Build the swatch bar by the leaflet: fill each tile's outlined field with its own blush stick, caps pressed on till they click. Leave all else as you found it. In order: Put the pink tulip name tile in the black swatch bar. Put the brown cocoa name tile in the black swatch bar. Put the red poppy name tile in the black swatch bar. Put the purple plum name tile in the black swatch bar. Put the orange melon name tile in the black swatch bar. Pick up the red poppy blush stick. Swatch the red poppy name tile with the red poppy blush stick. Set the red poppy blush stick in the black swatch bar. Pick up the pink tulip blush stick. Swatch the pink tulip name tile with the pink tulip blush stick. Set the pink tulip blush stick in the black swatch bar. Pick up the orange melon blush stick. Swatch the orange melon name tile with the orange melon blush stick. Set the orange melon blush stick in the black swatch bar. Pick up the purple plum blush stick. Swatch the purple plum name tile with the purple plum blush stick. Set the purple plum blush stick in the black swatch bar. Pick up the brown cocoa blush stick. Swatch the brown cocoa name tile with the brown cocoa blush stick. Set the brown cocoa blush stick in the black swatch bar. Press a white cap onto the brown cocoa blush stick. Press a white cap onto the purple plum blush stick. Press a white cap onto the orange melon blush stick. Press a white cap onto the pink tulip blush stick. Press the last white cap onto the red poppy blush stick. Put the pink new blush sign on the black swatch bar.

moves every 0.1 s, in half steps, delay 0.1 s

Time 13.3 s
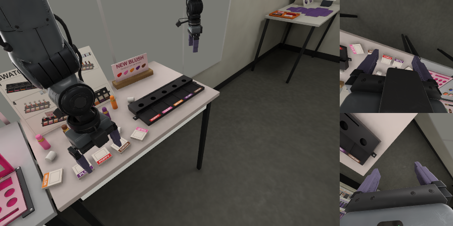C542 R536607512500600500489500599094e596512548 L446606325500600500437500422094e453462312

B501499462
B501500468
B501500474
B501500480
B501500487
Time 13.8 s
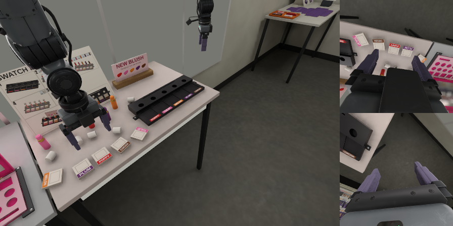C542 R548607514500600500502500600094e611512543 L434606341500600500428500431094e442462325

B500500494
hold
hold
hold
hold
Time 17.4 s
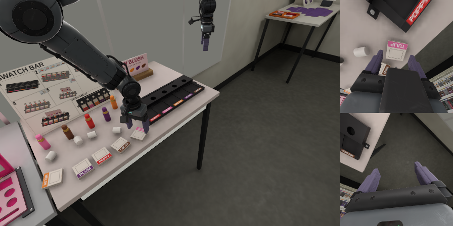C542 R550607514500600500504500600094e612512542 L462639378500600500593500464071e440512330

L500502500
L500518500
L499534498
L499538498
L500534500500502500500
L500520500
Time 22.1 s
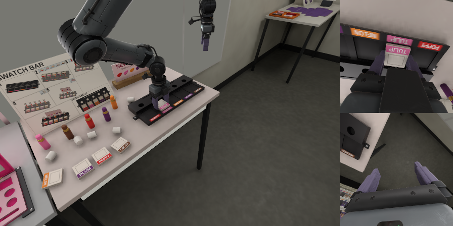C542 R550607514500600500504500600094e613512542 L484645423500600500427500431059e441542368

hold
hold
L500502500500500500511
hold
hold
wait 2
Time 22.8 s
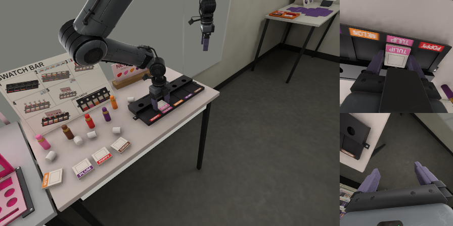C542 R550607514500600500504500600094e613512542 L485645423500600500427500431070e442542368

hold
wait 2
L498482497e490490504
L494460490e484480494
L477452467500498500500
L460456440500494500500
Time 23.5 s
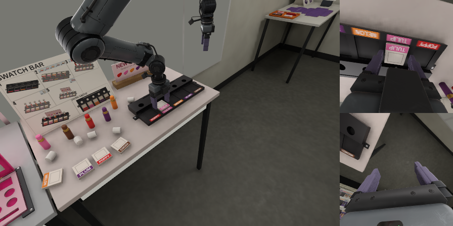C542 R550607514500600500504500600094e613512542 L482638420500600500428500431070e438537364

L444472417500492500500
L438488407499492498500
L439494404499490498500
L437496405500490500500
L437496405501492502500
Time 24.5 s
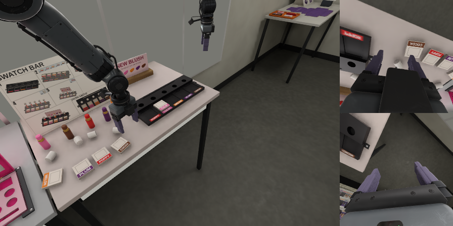C542 R550607514500600500504500600094e613512542 L449633371500600500440500420070e437499329

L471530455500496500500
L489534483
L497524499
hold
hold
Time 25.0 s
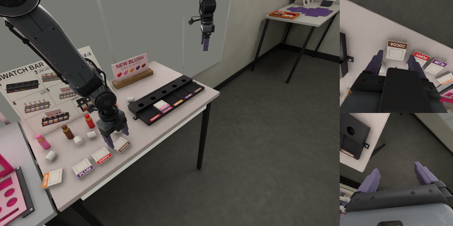C542 R550607514500600500504500600094e613512542 L443639363500600500442500419070e437501329

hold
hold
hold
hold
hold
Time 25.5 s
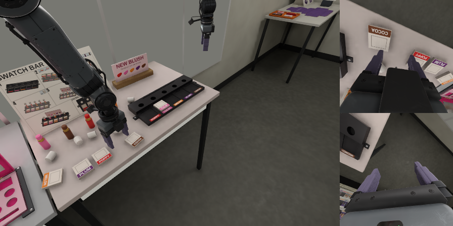C542 R550607514500600500504500600094e612512542 L443639363500600499442500419070e437501329

hold
hold
L522500512
L547500525502502499500
L570500538500506500500
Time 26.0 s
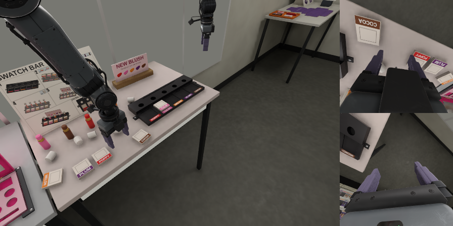C542 R550607514500600500504500600094e612512542 L446639365500600500442500419070e437503329

L580500544500506500500
L572500539500504500500
L551500527500504500500
L526500514
hold
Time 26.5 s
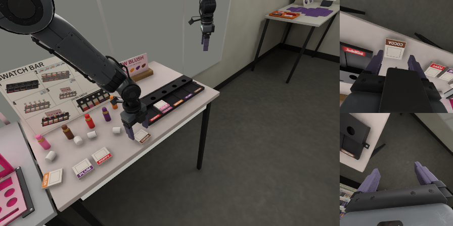C542 R550607514500600500504500600094e612512542 L464639374500600500438500421070e438509332

hold
hold
L497518499
L497536499e498524515
L502540499
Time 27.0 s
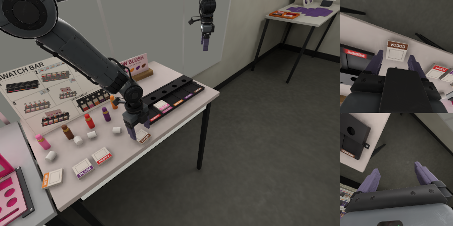C542 R550607514500600500504500600094e612512542 L464643374501600500438500421070e438512333

L498534501501500502500
L501520497
hold
hold
L500500500500500500460
L500500500500500500460
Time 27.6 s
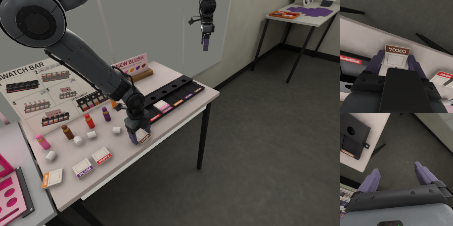C542 R550607514500600500504500600094e612512542 L464648374500600500438500421070e438516335

L500500500500500500460
hold
L500500500500500500460
L500500500500500500490
L500500500500500500490
L500500500500500500490
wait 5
L500478504
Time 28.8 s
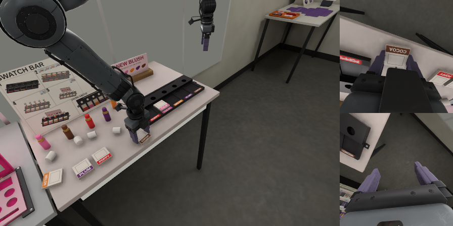C542 R550607514500600500504500600094e613512542 L464648374500600500438500421059e438516335

L501456513
L500446545500502500500
L504446581
L507456607500504500500
L509466618500504500500
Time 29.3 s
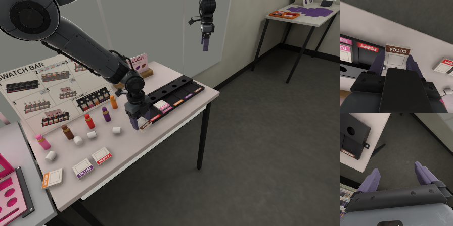C542 R550607514500600500504500600094e612512542 L465635390500600501437500423059e436514338

L518472621500504500500
L527478620500504500500e487562594
L538484616500504500500
L548488612498506501500
L561494606
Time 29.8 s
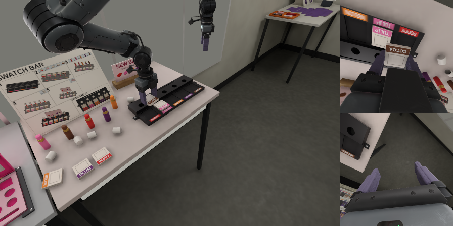C542 R550607514500600500504500600094e612512542 L475629422500600500433500426059e435532364

L567498602500504500500
L576500596500506500500
L584502591500506500500e534530630
L593506583e529502645
L594508573500504500500e539496639
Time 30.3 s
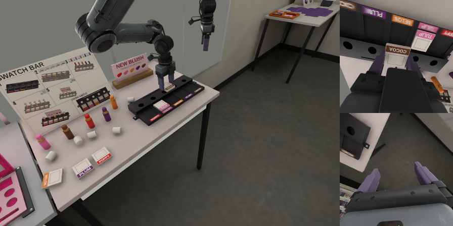C542 R550607514500600500504500600094e612512542 L497630448500600501430500428059e444542400

L604512562e555500624
L608516554500504500500e571508604
L602522549500504500500e580516577
L589530538500504500500
L555538522
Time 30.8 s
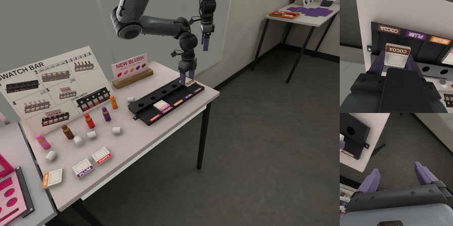C542 R550607514500600500504500600094e612512542 L525636463499600500428499431059e465545426

L523538509
L504524502
hold
L497500499
hold
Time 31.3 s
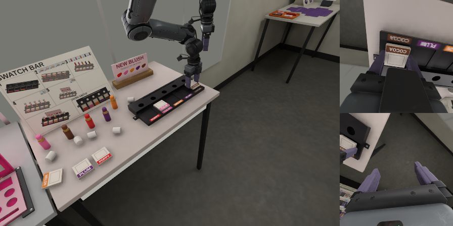C542 R550607514500600500504500600094e612512542 L528641464499600500427500431059e468547426

hold
hold
L503506501501500497500
L503512501
L501516502
L501516502
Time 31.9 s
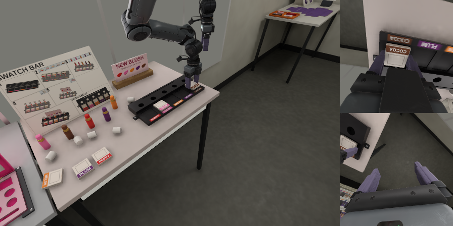C542 R550607514500600500504500600094e613512542 L528643464501600501427501431059e469548426

hold
L500502500
hold
hold
L500500500500500500511
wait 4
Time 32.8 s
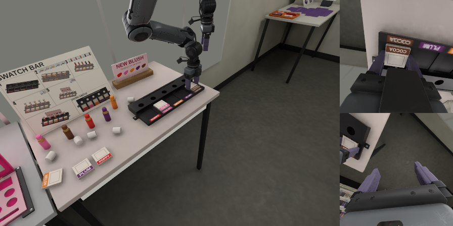C542 R550607514500600500504500600094e613512542 L528645464500600501427501431069e469548426

hold
hold
hold
L498478497
L491456489
L466454465
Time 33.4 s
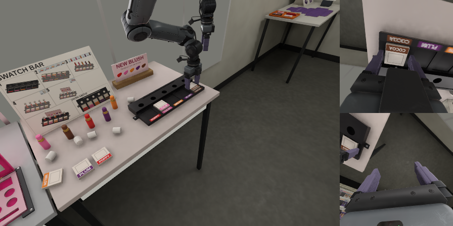C542 R550607514500600500504500600094e613512542 L527640463500600501427501431070e467547425

L444462434
L425478413
L418492405
L417498404
L419500402
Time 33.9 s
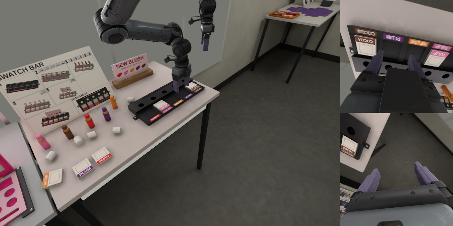C542 R550607514500600500504500600094e613512542 L507634441500600501427501431070e445542405

L420500404
L418498405
L418498405e449438388
L418498405e461432387
L418498405e474430386
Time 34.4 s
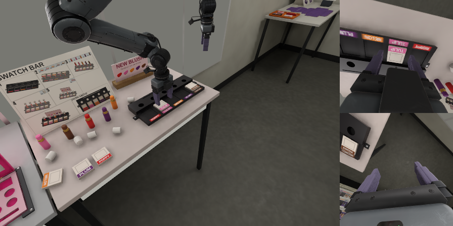C542 R550607514500600500504500600094e613512542 L484634414500600501427501431070e429526373

L418498405
L419498407
L419498407
L418498405
L418498405
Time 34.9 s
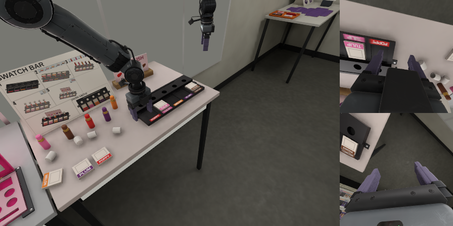C542 R550607514500600500504500600094e613512542 L460633388500600501427501431070e430507344

L421498406
L420498404
L418498405
L419500407
L422506412498502501500
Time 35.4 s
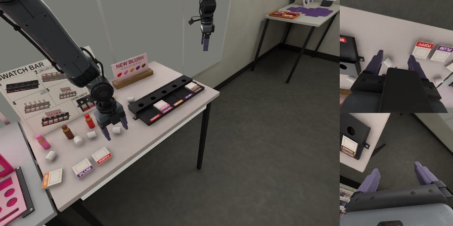C542 R550607514500600500504500600094e613512542 L437633362500600501427501431070e436494329

L432516423
L457530451
L483538480
L498526497
L500508500
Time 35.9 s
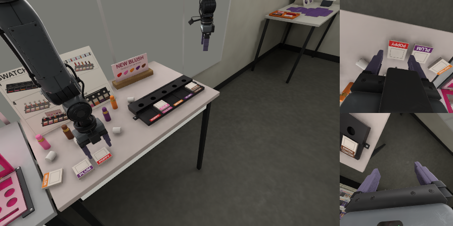C542 R550607514500600500504500600094e613512542 L427640351500600500427501432070e436497330

hold
hold
L501518502500498500500e491512515
L500534500e487522525
L499536503e488528526
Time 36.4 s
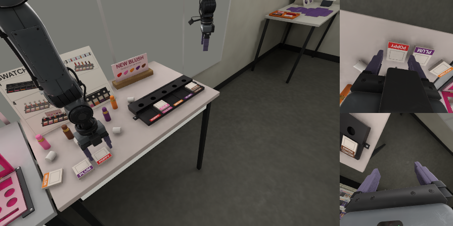C542 R550607514500600500504500600094e612512542 L427643351500600500427500431070e434500333

L503534498
L502520499
hold
hold
L500500500500500500460
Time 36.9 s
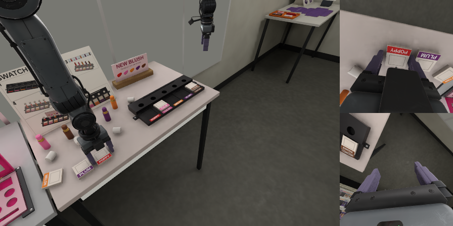C542 R550607514500600500504500600094e612512542 L427648350500600500427500431070e433504336

L501500502500500500460
L501500502500500500460
hold
L500500500500500500460
L500500500500500500490
L500500500500500500490
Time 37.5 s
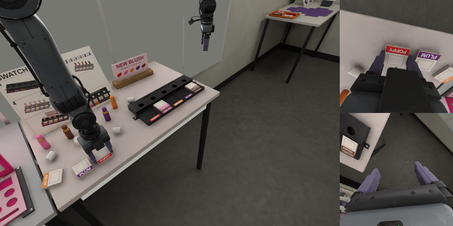C542 R550607514500600500504500600094e612512542 L427648350500600500427500431059e433504336

L500500500500500500490
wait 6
L501480502
L505462508
L522456534
L543460563
L557474582
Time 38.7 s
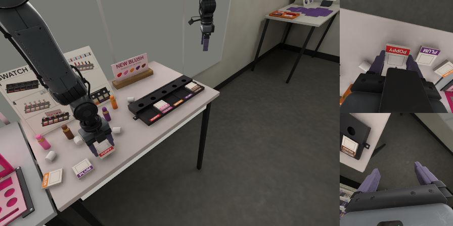C542 R550607514500600500504500600094e612512542 L433639358500600500427500431059e434498332

L563486588
L565492594
L565492594
L566492593e478536555
L566492593e476538563
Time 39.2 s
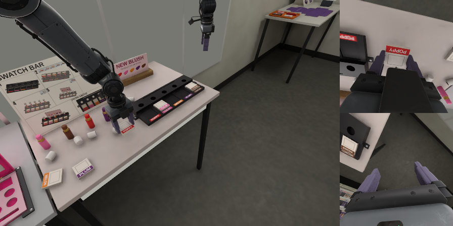C542 R550607514500600500504500600094e612512542 L451636383500600500427500431059e430505342

L565492594e480542570
L563494591e485546576
L559502585
L552514574
L532528543
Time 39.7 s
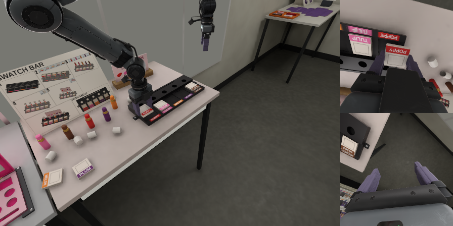C542 R550607514500600500504500600094e612512542 L468637407500600500427500431059e427519363

L512534519
L501522502
L500506500
hold
hold
L501504497
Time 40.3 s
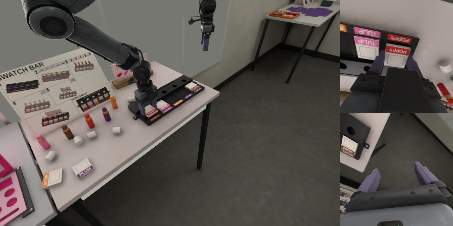C542 R550607514500600500504500600094e612512542 L470641409500600500427500431059e428522367

L501510497
L501516497
L500516500
L500510500
hold
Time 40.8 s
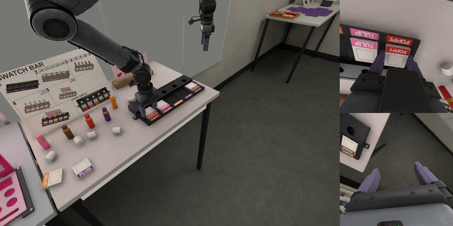C542 R550607514500600500504500600094e612512542 L470645409500600500427500431059e429524367

hold
hold
L499500498497500499511
hold
L500500500500500500500
hold
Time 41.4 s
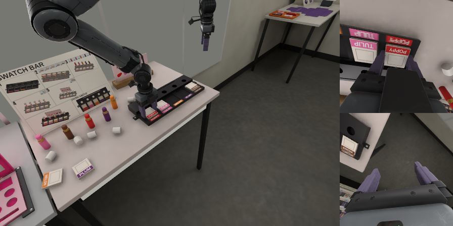C542 R550607514500600500504500600094e612512542 L470645409500600499427500431059e429524368

hold
L500500500
hold
hold
L498478497
L492456491
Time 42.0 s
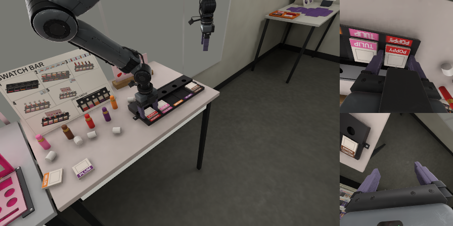C542 R550607514500600500504500600094e612512542 L470643409500600499427500431070e428523367

L469452463
L450460432
L435476413
L431490407
L428496406
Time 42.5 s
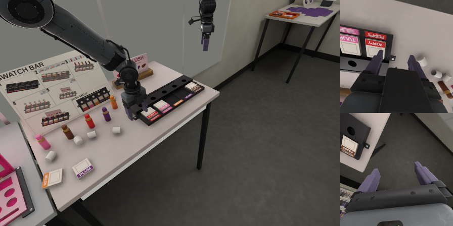C542 R550607514500600500504500600094e613512542 L456634391500600499427500431070e429508346

L424496404
L426496403
L426496403
L425496405
L425496405
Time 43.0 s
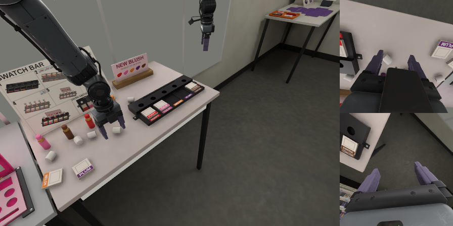C542 R550607514500600500504500600094e613512542 L434633364501600499427500431070e435496330

L425496405
L427498404501498502500
L430506409
L440516422500500500500
L463530453
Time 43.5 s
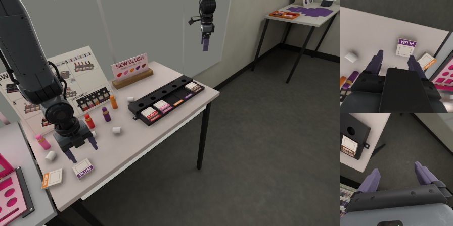C542 R550607514500600500504500600094e613512542 L414634339500600500428500431070e437493327

L485538481
L498526497e489518519
hold
hold
hold
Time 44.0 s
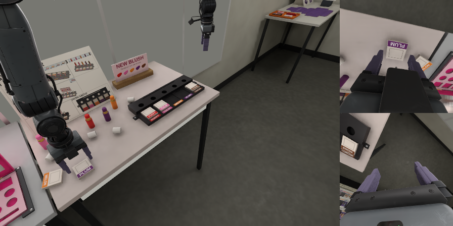C542 R550607514500600500504500600094e612512542 L412639336500600500428500431070e435497331

hold
hold
L500516500
L501534502
L502540503
L501534502
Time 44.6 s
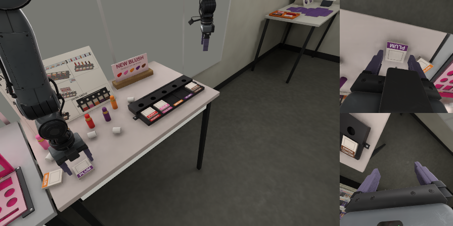C542 R550607514500600500504500600094e612512542 L413645337500600500428500431070e434503335

L500520500
hold
hold
L500500500500500500460
L500500500500500500460
L500500500500500500460
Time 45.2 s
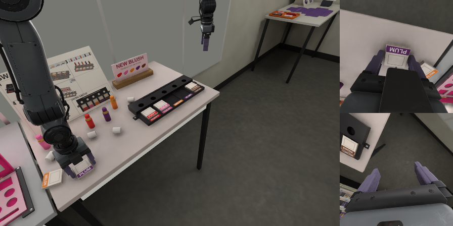C542 R550607514500600500504500600094e612512542 L413648337500600500428500431070e433505336

hold
L500500500500500500460
L500500500500500500490
L500500500500500500490
L500500500500500500490
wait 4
L501480502
L508458509
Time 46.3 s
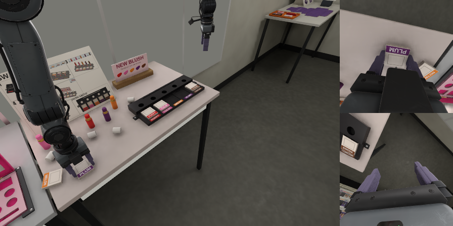C542 R550607514500600500504500600094e612512542 L413648337500600500428500431059e434503335

L526446529
L547444555
L562452574
L572462582
L574468586
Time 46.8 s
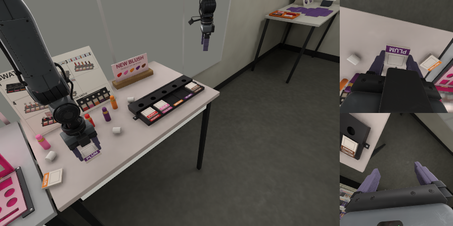C542 R550607514500600500504500600094e613512542 L424633350500600500428500431059e437492327

L575470587
L575474587
L576480589
L576484589
L576488589
